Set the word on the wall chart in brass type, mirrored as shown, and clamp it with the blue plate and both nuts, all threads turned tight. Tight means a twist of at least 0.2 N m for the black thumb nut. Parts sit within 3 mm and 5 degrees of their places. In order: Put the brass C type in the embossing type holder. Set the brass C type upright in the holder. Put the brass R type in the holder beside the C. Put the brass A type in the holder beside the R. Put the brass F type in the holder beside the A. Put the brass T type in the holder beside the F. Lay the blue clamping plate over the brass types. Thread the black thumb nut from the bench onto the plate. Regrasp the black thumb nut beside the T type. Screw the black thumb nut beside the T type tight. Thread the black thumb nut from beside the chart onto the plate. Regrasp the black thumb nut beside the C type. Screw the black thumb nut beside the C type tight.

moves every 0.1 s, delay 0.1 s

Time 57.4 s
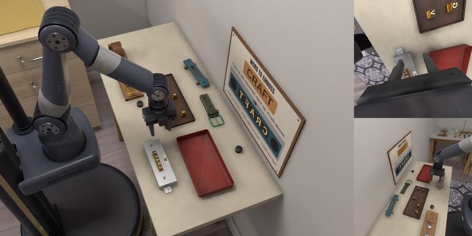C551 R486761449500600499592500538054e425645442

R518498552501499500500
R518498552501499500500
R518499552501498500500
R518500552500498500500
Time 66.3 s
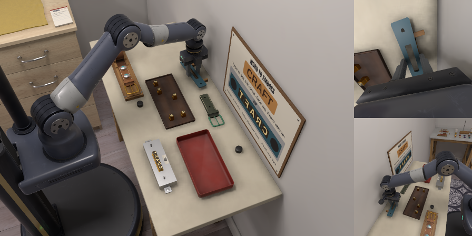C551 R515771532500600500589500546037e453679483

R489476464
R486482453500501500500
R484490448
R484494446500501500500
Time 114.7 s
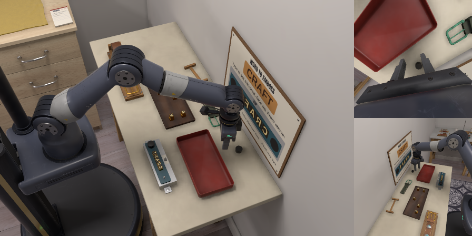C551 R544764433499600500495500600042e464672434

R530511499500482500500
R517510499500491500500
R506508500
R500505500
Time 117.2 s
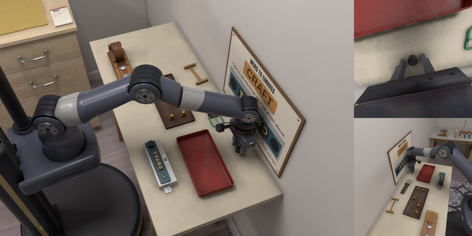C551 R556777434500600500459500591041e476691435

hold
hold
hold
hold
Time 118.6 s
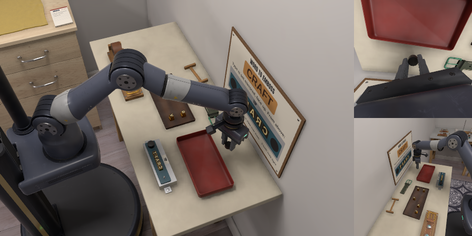C551 R540761426500600500421500562026e462670431

R466494484499468501500
R468494484499468501500
R468495484500468500500
R468496485500468500500
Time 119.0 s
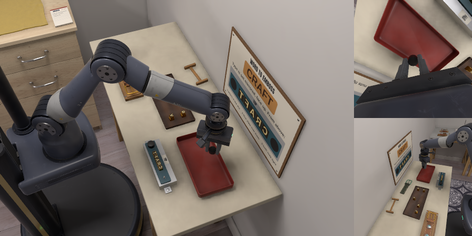C551 R527759419500600500402500518026e452660429

R468497484500467500500
R469498484500467500500
R467499483500467500500
R465499483499468501500
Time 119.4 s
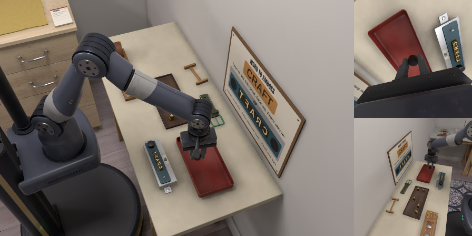C551 R513758412501600500405501470026e442654426

R463499482499468501500
R461500481500468500500
R459503480500471500500
R460507481500475500500
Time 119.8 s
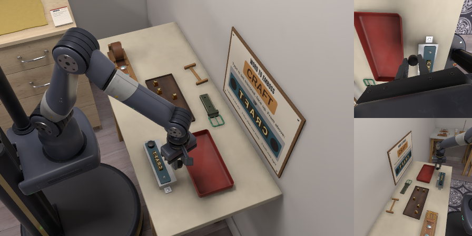C551 R496759404501600500428501430026e432648424

R472512487500485501500
R485515493
R494513497499499500500
R498508499
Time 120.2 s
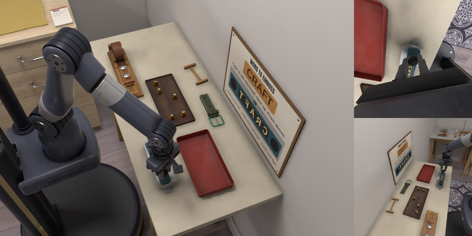C551 R488764400500600500438500421026e430648422

R500504500500500500500
R500501500
hold
hold
hold
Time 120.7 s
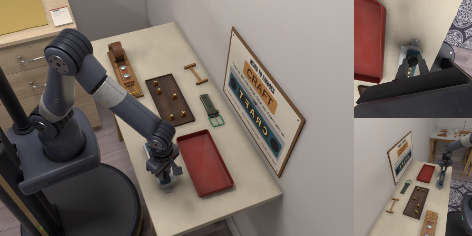C551 R488765400500600500438500421026e431648422

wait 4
R501500500
hold
hold
hold
R500501501
R500503501
R501504501
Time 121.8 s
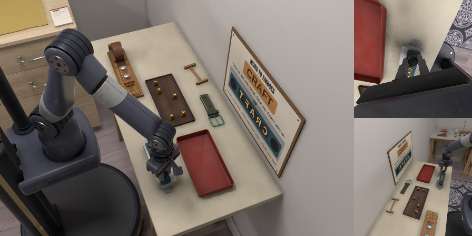C551 R489766400500600500438500421026e431648422

R500504500
R500504500
R500505500
R500500500
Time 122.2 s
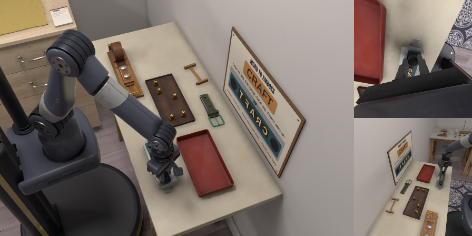C551 R489767400500600500438500421026e432649422

hold
hold
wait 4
R499500500
R498500500
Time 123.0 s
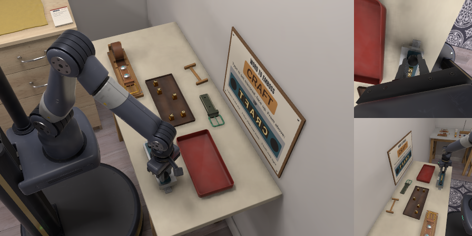C551 R489767400500600500438500421026e432649422

hold
R499501500
R500503500
R500504500
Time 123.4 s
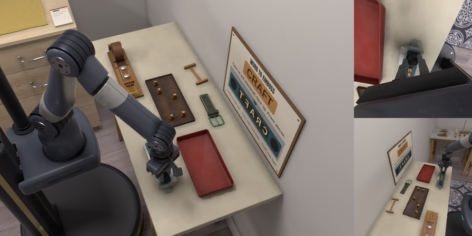C551 R488768400500600500438500421026e432649421

hold
hold
R500501501500512501500
R500501500500525501500
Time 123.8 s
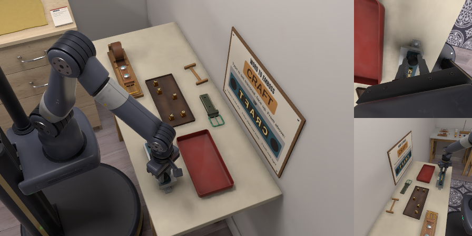C551 R488768400500600500433500426026e433649421

R499501500500539500500
R499501500500549500500
R499501501500554500500
R499501501500555500500
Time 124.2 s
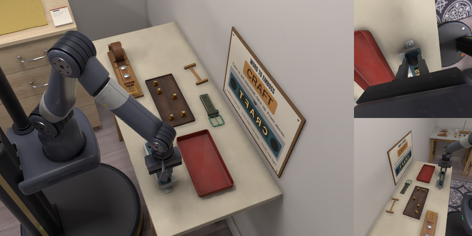C551 R488768400500600500401500483026e433649421

R499501501500555500500
R500501501500555500500
R500501501500556500500
R500501501500555499500
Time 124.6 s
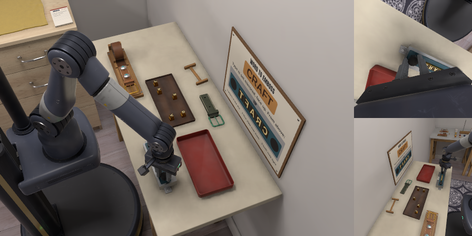C551 R488768400499600500414500552026e433649421

R500501501500555499500
R500501501500556500500
R500501501500555500500
R500501501500555499500
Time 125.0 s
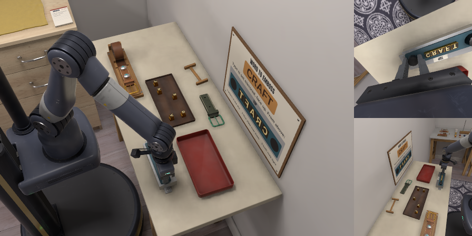C551 R488768400499600500489500599026e433649421

R500501501500555499500
R500501501500555500500
R500501501500555500500
R500501501500556500500
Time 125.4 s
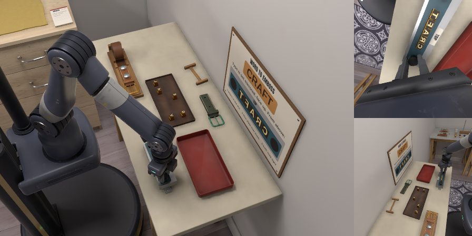C551 R488768400500600500565500576026e433649421

R500501501500556500500
R500501501500555500500
R500501500500555500500
R500501500500556500500
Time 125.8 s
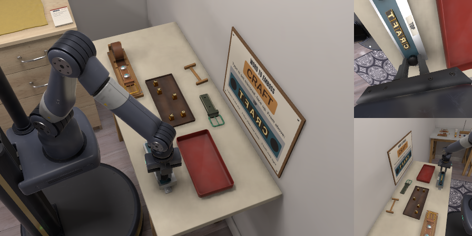C551 R488768401499600500600501505026e433649421

R500501500500555500500
R500501500500555500500
R500501500500556500500
R500501500500555500500
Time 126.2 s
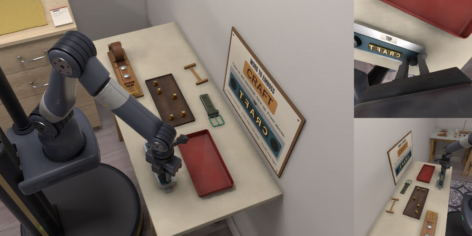C551 R488768400499600500572501430026e433649421

R500501500500555500500
R500501500500554500500
R500501500500544500500
R500501500500532500500
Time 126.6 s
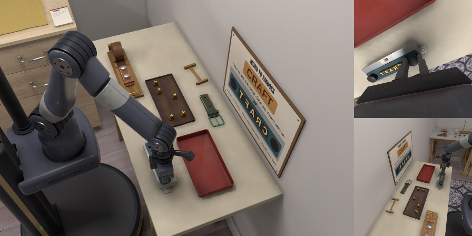C551 R488768400499600500512500401026e433649421

R500501500500518500500
hold
hold
R500500500
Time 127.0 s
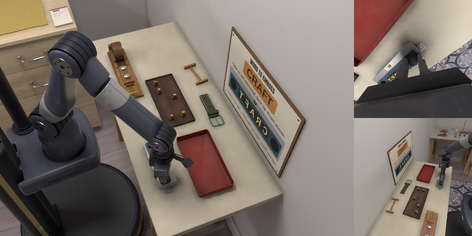C551 R488768400500600500490500401026e433649421

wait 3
R500500500500501500510
R500501500500500500506
R499501500500489500500
R499500500500475500500
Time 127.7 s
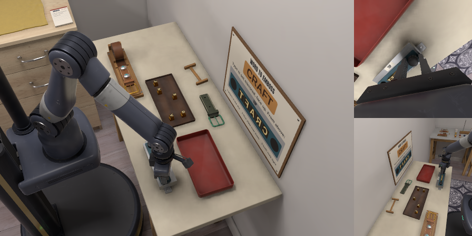C551 R489769400499600500491500400032e433650421

R499499500500461500500
R499499500500451500500
R499499501500446499500
R500500501500445499500
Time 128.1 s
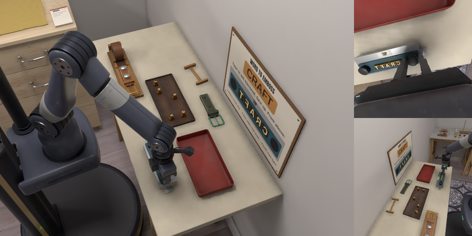C551 R488769400500600500559500420032e433649421

R500500500500445500500
R500500499500445500500
R500499500500445500500
R500499500500445500500
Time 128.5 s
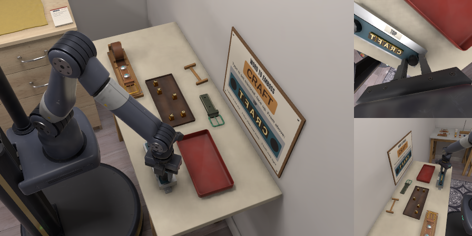C551 R488769400500600500599500488032e433649421

R500500500500445500500
R499500500500445500500
R499500500500445500500
R500500500500445500500
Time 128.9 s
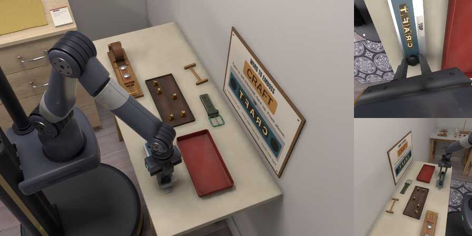C551 R488769400500600500576500565032e433649421

R500500500500445500500
R500499500500445500500
R500499500500445500500
R500500500500445500500
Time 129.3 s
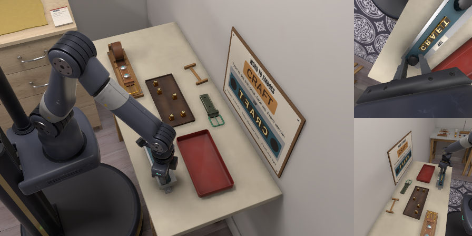C551 R488769400500600500514500599032e433649421

R499500500500445500500
R499500500500446500500
R499499500500446500500
R500500500500444500500
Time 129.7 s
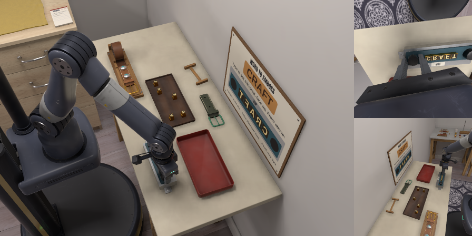C551 R488769400500600501430499571032e433649421

R500500500500445500500
R500500500500445500500
R499499500500445500500
R499499501500445500500
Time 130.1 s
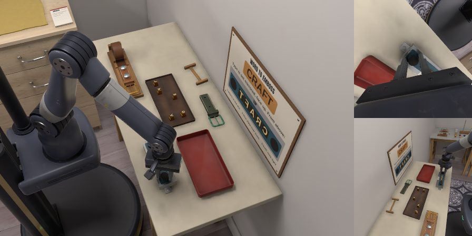C551 R488769400499600500400499497032e433649421

R499500501500445499500
R500500500500446499500
R500499499500456500500
R500499500500469500483
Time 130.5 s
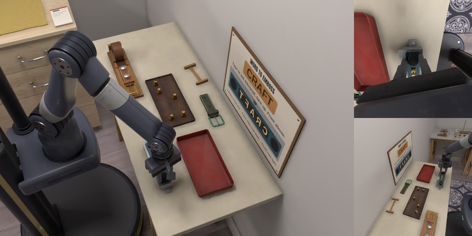C551 R488769400500600500425500434032e433649421

R500500500500484500500
R500500500500498500500
R500500500500511500500
R500500500500523500500
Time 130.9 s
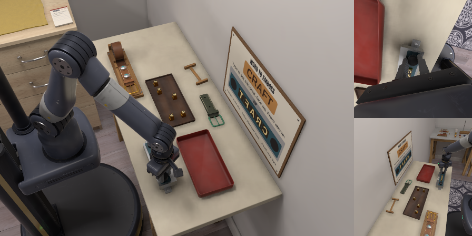C551 R488769400500600500435500424026e433649421

R500500500500538500500
R500500500500549500500
R500500500500554500500
R500500500500555500500
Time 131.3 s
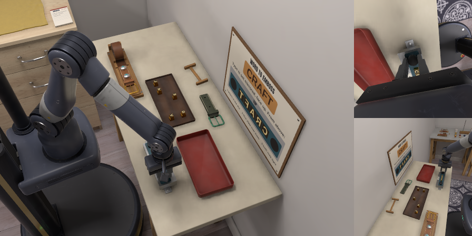C551 R488769400500600500402500480026e433649421

R500500501500555500500
R500500501500554500500
R500500500500555500500
R500500500500556500500
